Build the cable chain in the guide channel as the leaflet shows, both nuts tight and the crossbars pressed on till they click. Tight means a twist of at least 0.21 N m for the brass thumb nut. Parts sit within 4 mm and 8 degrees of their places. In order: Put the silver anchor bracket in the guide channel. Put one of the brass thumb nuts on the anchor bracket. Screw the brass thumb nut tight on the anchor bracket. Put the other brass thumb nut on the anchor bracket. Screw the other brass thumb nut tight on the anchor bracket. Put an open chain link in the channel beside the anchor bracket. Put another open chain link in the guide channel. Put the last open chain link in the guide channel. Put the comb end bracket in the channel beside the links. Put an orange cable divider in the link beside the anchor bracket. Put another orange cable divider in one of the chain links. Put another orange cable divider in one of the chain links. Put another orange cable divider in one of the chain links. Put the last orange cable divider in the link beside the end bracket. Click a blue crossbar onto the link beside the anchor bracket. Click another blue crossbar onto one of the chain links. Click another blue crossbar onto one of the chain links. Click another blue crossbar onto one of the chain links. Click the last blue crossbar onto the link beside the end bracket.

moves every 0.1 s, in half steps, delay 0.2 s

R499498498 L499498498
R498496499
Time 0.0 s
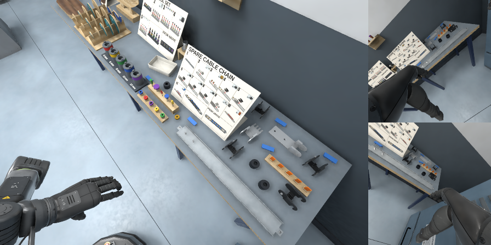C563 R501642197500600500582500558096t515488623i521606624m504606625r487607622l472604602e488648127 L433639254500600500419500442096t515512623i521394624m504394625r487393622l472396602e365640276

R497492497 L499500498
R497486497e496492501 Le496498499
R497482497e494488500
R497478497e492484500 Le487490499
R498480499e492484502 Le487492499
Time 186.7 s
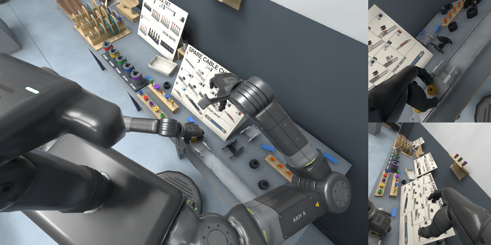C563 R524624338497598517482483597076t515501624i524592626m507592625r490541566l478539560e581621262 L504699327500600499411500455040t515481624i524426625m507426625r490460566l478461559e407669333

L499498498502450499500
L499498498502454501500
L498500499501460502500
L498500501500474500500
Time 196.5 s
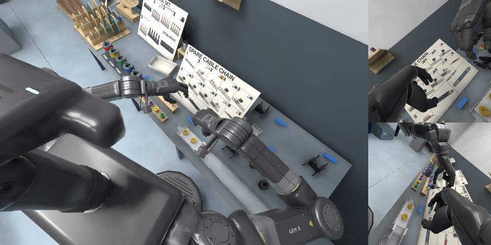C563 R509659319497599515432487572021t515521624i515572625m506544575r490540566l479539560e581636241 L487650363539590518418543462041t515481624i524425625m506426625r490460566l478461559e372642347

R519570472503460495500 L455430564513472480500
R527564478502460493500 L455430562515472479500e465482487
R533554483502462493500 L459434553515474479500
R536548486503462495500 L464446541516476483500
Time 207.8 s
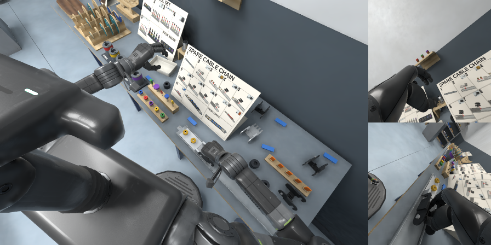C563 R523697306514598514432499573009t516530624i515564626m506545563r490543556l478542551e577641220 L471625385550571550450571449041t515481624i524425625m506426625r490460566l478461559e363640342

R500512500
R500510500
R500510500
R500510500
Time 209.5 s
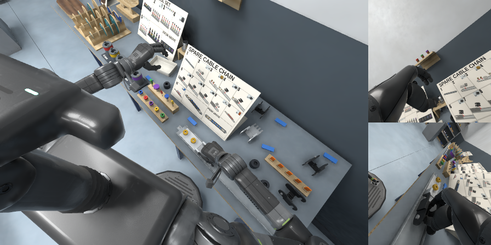C563 R523698306514598514432500573009t515530624i515564626m506545563r490543556l478542551e577641220 L471625385550571550450571449041t515481624i524425625m506426625r490460566l478461559e363640342

R500476500
R500484500
hold
R500496500
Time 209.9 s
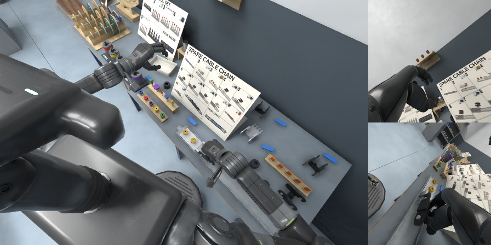C563 R523692306514598514432500573009t515530624i515564626m506545563r490543556l478542551e579639220 L471625385550571550450571449041t515481624i524425625m506426625r490460566l478461559e363640342

hold
Rt502515495
hold
hold
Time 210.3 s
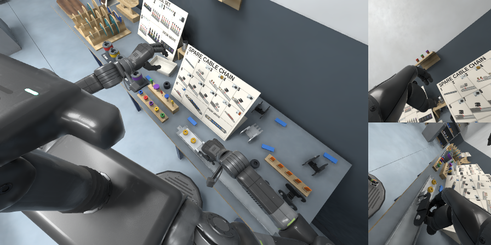C563 R523691306514598514432500573009t515530624i515564626m506545563r490543556l478542551e579638220 L471625385550571550450571449041t515481624i524425625m506426625r490460566l478461559e363640342

R500500500501502502500
R499504498499504504500
R499508498499506504500
R499510498501504504500
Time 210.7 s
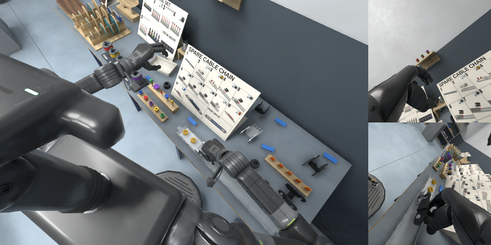C563 R523692306514598514432499574009t515531624i515564626m506545563r490543556l478542551e579639220 L471625385550571550450571449041t515481624i524425625m506426625r490460566l478461559e363640342

R499510498501502502500
R499510498501502502500
R500510500
R500512500500500500500
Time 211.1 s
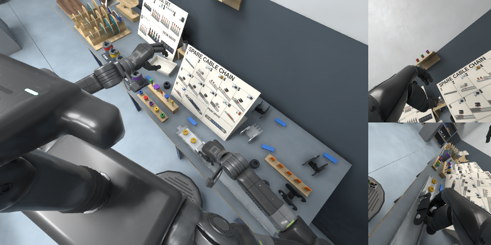C563 R522694306512598514434497575009t515531624i515564626m506545563r490543556l478542551e578639219 L471625385550571550450571449041t515481624i524425625m506426625r490460566l478461559e363640342

R500512500
R500510500
R500510500
R500510500
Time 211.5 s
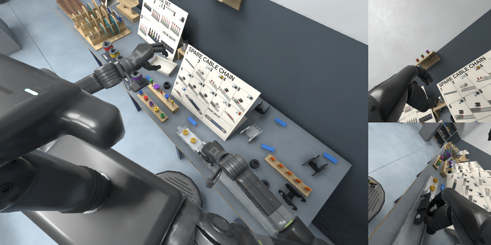C563 R522697306512598514435497576009t515531624i515564626m506545563r490543556l478542551e577640219 L471625385550571550450571449041t515481624i524425625m506426625r490460566l478461559e363640342

R500510500
R500510500
R500510500
R500510500
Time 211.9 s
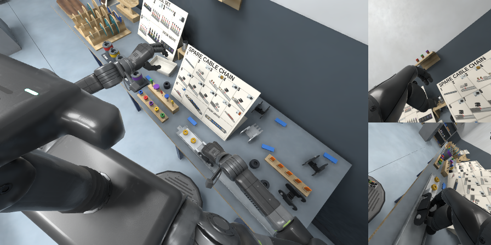C563 R523699306512598514435497576009t515531624i515564626m506545563r490543556l478542551e577641219 L471625385550571550450571449041t515481624i524425625m506426625r490460566l478461559e363640342

R500510500
R499512498
R499512498
Rt502514496i502484495
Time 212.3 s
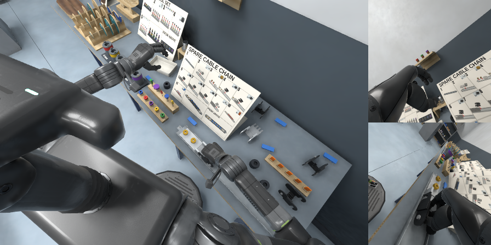C563 R523701306511598514435497576009t515531624i515564626m506545563r490543556l478542551e576642218 L471625385550571550450571449041t515481624i524425625m506426625r490460566l478461559e363640342

R500498500t503519494i503480493
hold
Ri503481493
hold
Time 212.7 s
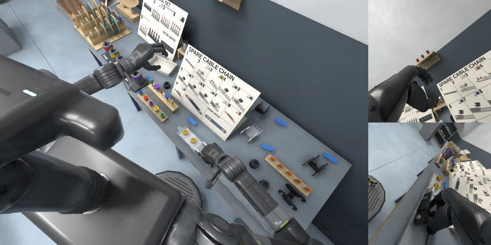C563 R522702306512598514435497576009t515530624i515564626m506545563r490543556l478542551e576642218 L471625385550571550450571449041t515481624i524425625m506426625r490460566l478461559e363640342

hold
hold
Rt501510498i501490498
Rt501500500i500499500
Rt500499500i500501500
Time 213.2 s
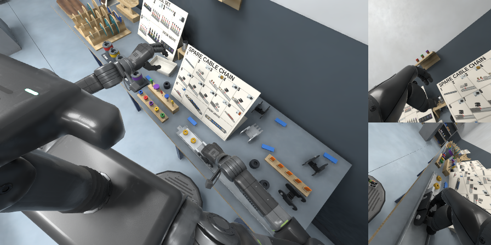C563 R522702306512598514435497576009t515530624i515564626m506545563r490543556l478542551e576642218 L471625385550571550450571449041t515481624i524425625m506426625r490460566l478461559e363640342

Rt500499500i500501500
Rt500498500i500502500
Rt500497500i500502500
Rt500492500i500507499m500499504r500498504l500499503
Rt500492500i500505499
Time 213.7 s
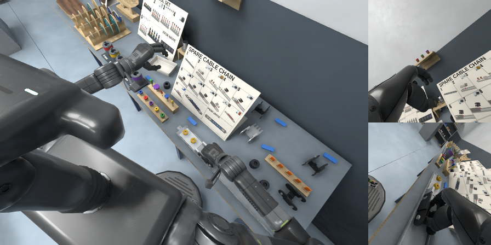C563 R522702306511598514435497576013t515528624i515567626m506545563r490543556l478542551e576642218 L471625385550571550450571449041t515481624i524425625m506426625r490460566l478461559e363640342

Rt500492500m500498507r500498507l501498506
Rm500499507r500500504l500499504
R500494500m500500506r500500504l500500503
R500482500t501499500l500500502
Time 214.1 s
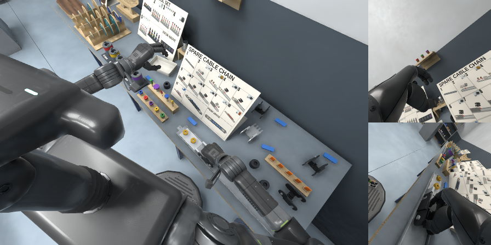C563 R522702306512598514435497576023t515519624i515572625m506543569r490541562l479540556e576642218 L471625385550571550450571449041t515481624i524425625m506426625r490460566l478461559e363640342

R500462500500502500500t500502500r500500502
R500442500500504500500t500504500
R505438503501516502500m500500501r500499501l501500501
R512448505501538504500r500499501
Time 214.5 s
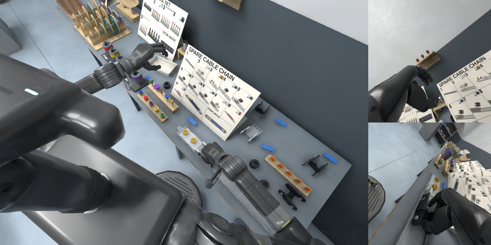C563 R522696306512598513435497576024t515519624i515572625m507543573r490541565l478540558e578640219 L471625385550571550450571449041t515481624i524425625m506426625r490460566l478461559e363640342

R521462507502554506500l500499501
R527472507504558505500
R532478504505558505500
R536482503507558504500
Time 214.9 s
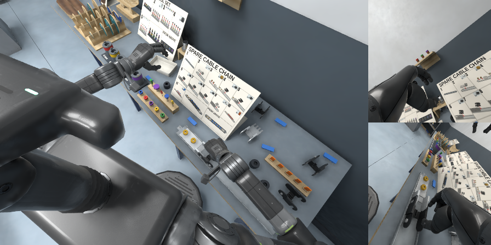C563 R525687307512599511459495591021t515521624i515572625m507543574r490540566l479539559e576641216 L471625385550571550450571449041t515481624i524425625m506426625r490460566l478461559e363640342

R539486500509558504500
R543486497509558504500
R546490494509558502500
R545492492508558500500
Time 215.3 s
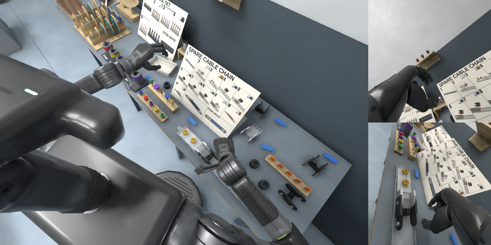C563 R533683307513598511501488599021t515521624i515572625m507543574r490540566l478539560e572646213 L471625385550571550450571449041t515481624i524425625m506426625r490460566l478461559e363640342

R548492487508560500500
R550494484506560498500e479530506
R553496481506558498500
R554496479506558498500
